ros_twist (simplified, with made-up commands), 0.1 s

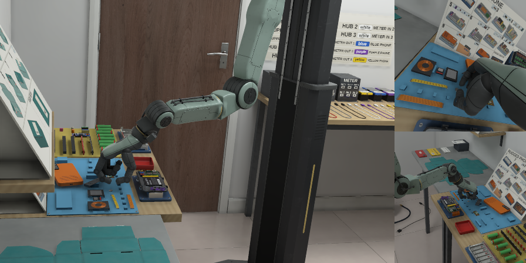R 636 32 23, 7 10 -99, 84 -54 0, 2, tips 22 41 129, 24 72 131, 8 52 89, -13 49 80. Camera 1319 1511 705, -53 -80 -29, -85 53 9

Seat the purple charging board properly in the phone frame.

twist: {linear: {x: -0.155, y: 0.131, z: 0.050}, angular: {x: -0.01, y: 0.07, z: -0.23}}
gripper: {position: 0.002}
thumb: {thumb_x: 0.000, thumb_y: 0.000, thumb_z: 0.000}
index: {index_x: 0.000, index_y: 0.000, index_z: 0.000}
middle: {middle_x: 0.000, middle_y: 0.000, middle_z: 0.000}
ring: {ring_x: 0.000, ring_y: 0.000, ring_z: 0.000}
